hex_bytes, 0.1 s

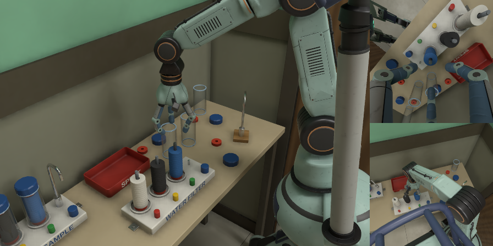R -48 573 876, -1 100 -2, -93 0 37, 62, tips 0 -39 146, 34 19 146, -34 19 146. Base. Camera 1619, -1 54 84, 100 2 0

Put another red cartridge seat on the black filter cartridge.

6EB7BB86180080080090A800800800800800800800800800800800800
